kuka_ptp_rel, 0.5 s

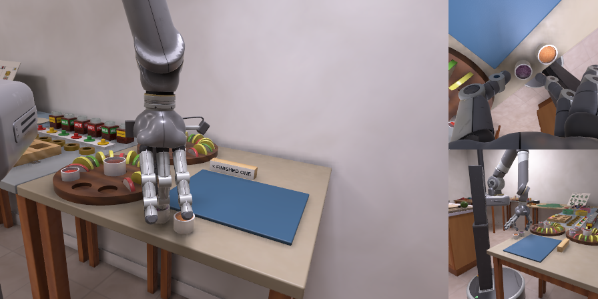R joints 36 31 -25 139 34 20 82, 216 -293 64, -5 1 -100, -100 4 5, 50, tips 0 -38 176, 30 122 159, 0 36 178, -30 124 158. Torso joints 871. Base. Camera -326 -196 333, 88 -38 -29, -38 -92 7

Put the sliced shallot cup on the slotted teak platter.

PTP_REL {A1 0.39, A2 0.21, A3 0.32, A4 -0.02, A5 0.34, A6 -0.26, A7 -0.31}
GRIP(50.3)
